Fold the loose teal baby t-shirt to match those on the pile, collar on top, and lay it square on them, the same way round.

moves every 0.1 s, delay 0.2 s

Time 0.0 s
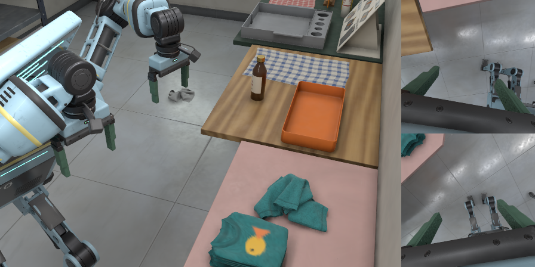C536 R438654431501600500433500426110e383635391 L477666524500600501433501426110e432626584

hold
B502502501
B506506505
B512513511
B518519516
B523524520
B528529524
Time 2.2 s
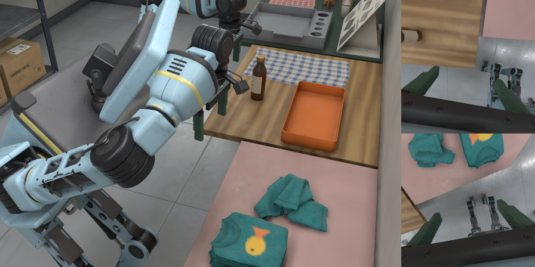C536 R505654464501600500452500412110e462635412 L521666563500600501452501412110e463626611

hold
hold
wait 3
B504504503
B510511509
B517519515
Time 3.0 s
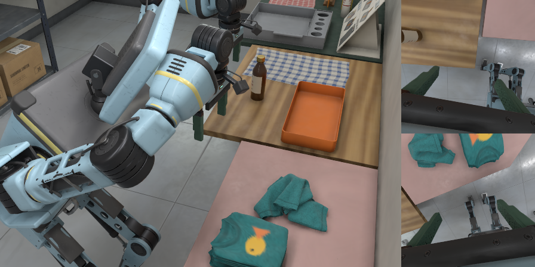C536 R506654464501600500452500412110e462635412 L521666563500600501452501412110e463626611

B523526520
B527530523
B529532524
B528531524
B526529523
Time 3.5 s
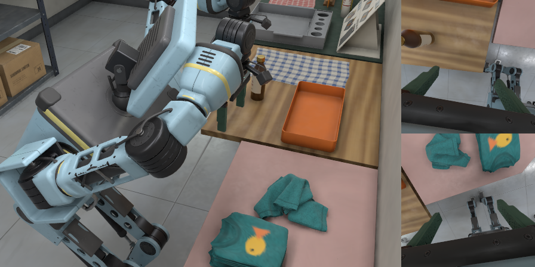C536 R521654475501600500457500410110e481635421 L531666575500600501458501409110e470626619

B523525520
B517519515
B510511509
hold
hold
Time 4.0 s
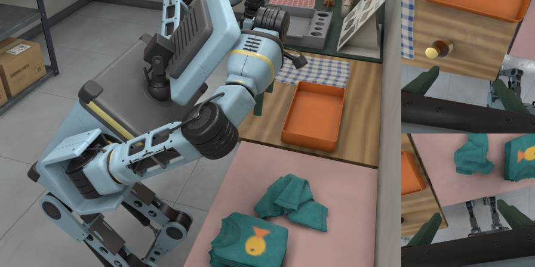C536 R542654492500600500465500407110e505635434 L544667592500600501465500406110e479626631

hold
hold
hold
hold
hold
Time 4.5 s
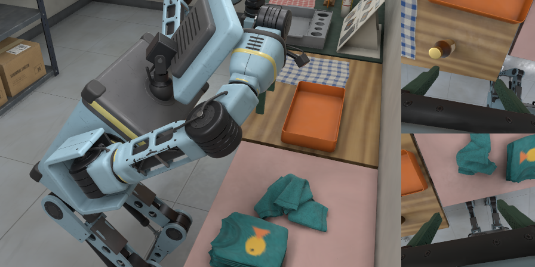C536 R543654492501600500465500406110e507635435 L544666593500600501465501406110e479626632

R503506495503498500460e499502489
R506514489506496500460e498505477
R510522481509493500460e499516465
R512528476512491499460
R514531474513490499468
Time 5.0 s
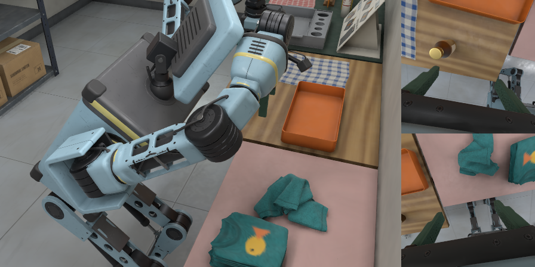C536 R544657490501600504468504405092e506636430 L544666593500600501465501406110e479626632

R514530474513490500500
R513529476513491500500
R513530475514491500500
R513531474513490500500
R514531474513490499500
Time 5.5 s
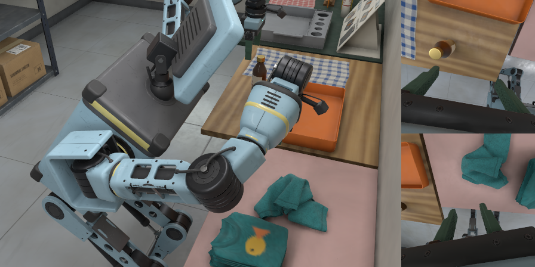C536 R551673477499596527485527405045e507653410 L544666593500600501465501406110e479626632

R514530476513491499500
R513530475513491500500
R513531475513490500500
R514531475513490499500
R514531475513491499500
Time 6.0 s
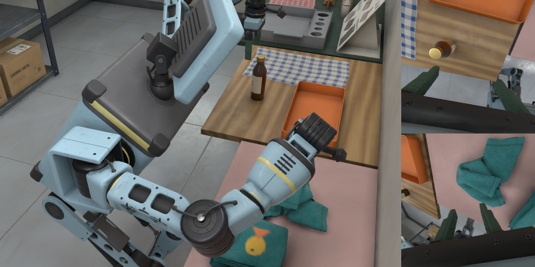C536 R558690463492586550502550414045e503673398 L544666593500600501465501406110e479626632

R513530476512491499500
R510524480510492499500
R507517486507494500500
R504508493
R501502498501500500500
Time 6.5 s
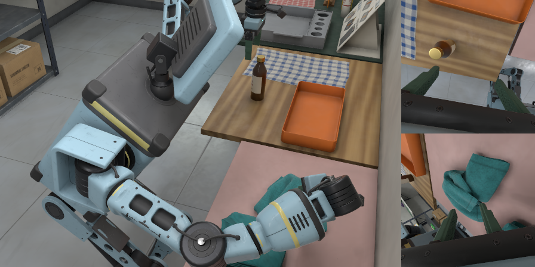C536 R565706450483573566517569429045e502686398 L544666593500600501465501406110e479626632

R500500500
hold
R500501500499500500491
R500504502
R500508503
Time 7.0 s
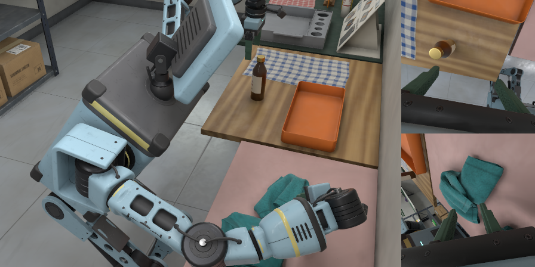C536 R566708448481570569518571432045e503688398 L544666593500600501465501406110e479626632

R499512505
R498515507
R497514508e497506498
R497511509
R497508510
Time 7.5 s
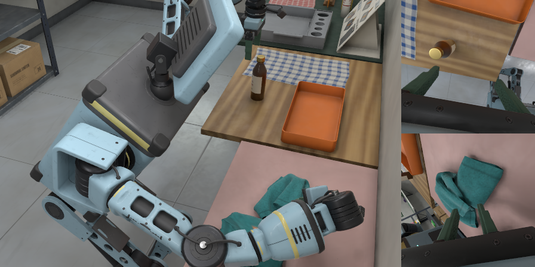C536 R566713450481571568519570432036e503690399 L544666593500600501465501406110e479626632

R497506511
R497503512
R497502512
R497501511
R497500509
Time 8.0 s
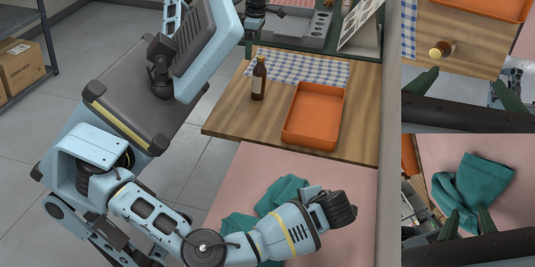C536 R564717456481571568518570431036e502693399 L544666593500600501465501406110e479626632

R498500505
hold
hold
hold
hold
R500500500500500500490
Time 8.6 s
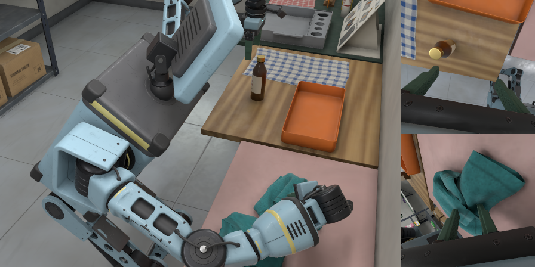C536 R563717460481571568519570432036e502694399 L544666593500600501465501406110e479626632

R500500501500500500490
R500500502500500500490
R500500502500500500490
R499500501500500500491
R499500501500500500492
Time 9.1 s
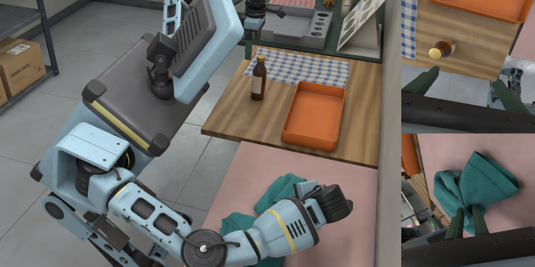C536 R563717460481571568519570432016e502694399 L544666593500600501465501406110e479626632

R500500501
R500499502500500500495
hold
hold
R499500501
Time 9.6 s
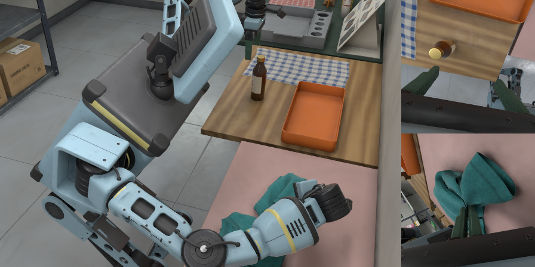C536 R563717461481571568518570431004e502694399 L544666593500600501465501406110e479626632

hold
hold
hold
R501495500499502500500
R501490502497505500500
R501483503495508500500
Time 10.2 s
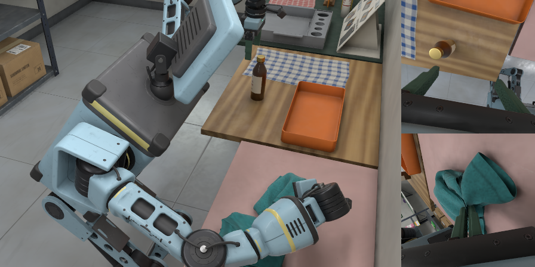C536 R563717461481571568518570431004e502694399 L544666593500600501465501406110e479626632

R501479503493510500500
R501477504492511500500
R501476504492511500500
R501476504493511500500
R501477504493511500500
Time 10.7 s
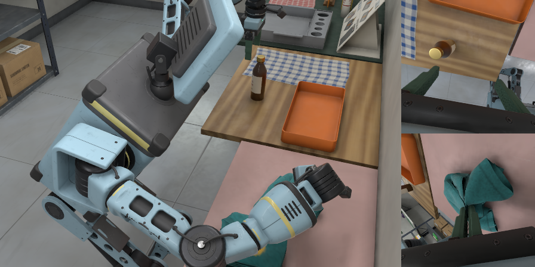C536 R563708462492578562507563422004e502687397 L544666593500600501465501406110e479626632

R501477504492511500500
R501477504492511500500
R501477504492511500500e501475503
R500478504492511500500e501474504
R500482503494509500500
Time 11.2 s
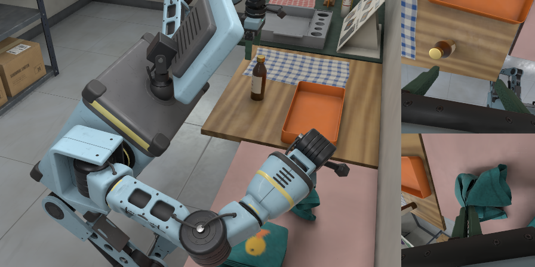C536 R564695465504586551489551415004e503676397 L544666593500600501465501406110e479626632

R501488502496506500500
R501493501498503500500
hold
hold
hold
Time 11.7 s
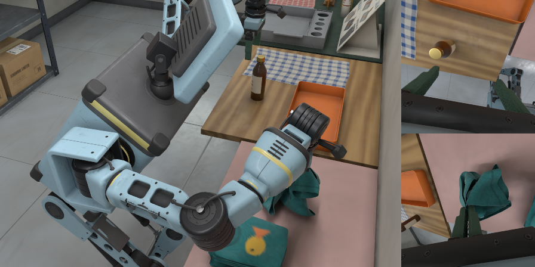C536 R564686466510591541477542412004e503667399 L544666593500600501465501406110e479626632

hold
hold
hold
hold
hold
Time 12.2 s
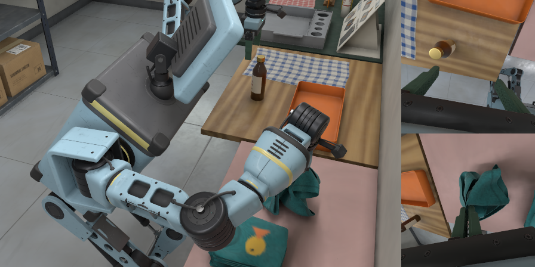C536 R564686466510591541477542412004e503667399 L544666593500600501465501406110e479626632

hold
hold
hold
hold
hold
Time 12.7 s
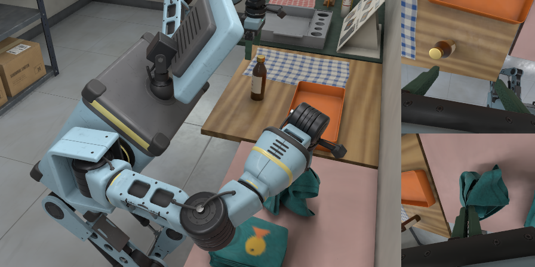C536 R564686466510591541477543412004e503667399 L544666593500600501465501406110e479626632

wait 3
R500499500 L500499500
R500495500 L500495500e503502504
R499488501e501495503 L499489500e505499507
R499481501e501490505 L499483500e505493507
R500477500499501499500e500485506 L499478501e505488506
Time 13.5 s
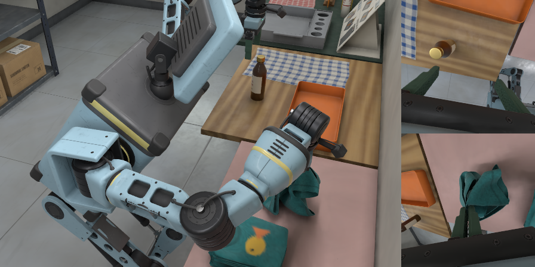C536 R564686466510591541477543412004e503666399 L544665593500600501465501406110e480626632

R500474499e500482506 L500474500e505485504
R500476500e499481505 L500476500500500499500e504484503
R500479500e499481504 L500480500e503484503
R500480500e499482504 L500481500e503483503
R500478500e499480504 L500478500e504482502
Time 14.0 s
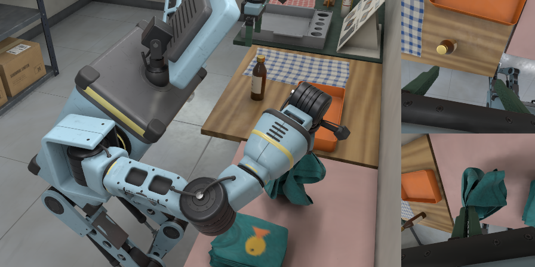C536 R564673466512591541477542412004e503658402 L543653593501600501465501406110e483620635

R500479500e498479503 L500478500e503482502
R500478500e498479503 L501478500e503482501
R500481500e499482503 L501481500e502483502
R500480500e499481504 L500480500e502482502
R500479500e498480504 L500479500e502482502
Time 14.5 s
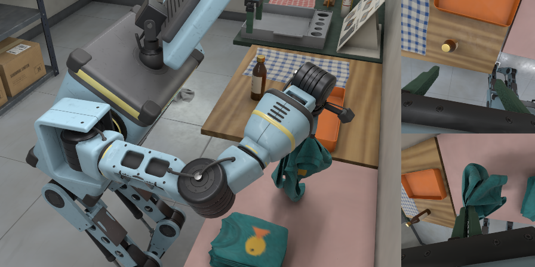C536 R564661466512591541477542412004e503647404 L544641593501600501465501406110e484610636

R500479500e498480504 L500480500e503482502
R500483500e498482503 L500483500e503483503
R501488500e497484502 L501487499500500501500e504484504
R501495499500500501500e498491502 L501493499e505491503
R501500499 Le503499502
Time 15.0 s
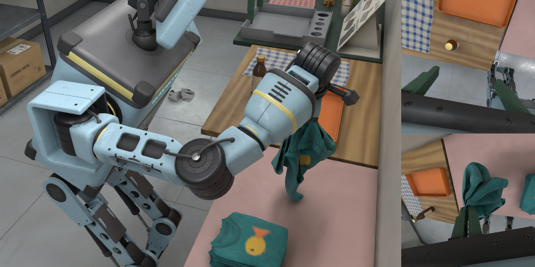C536 R564650466512591541477542412004e502636406 L544630593501600501465501406110e485600637

R500502500 L500501500
hold
hold
hold
hold
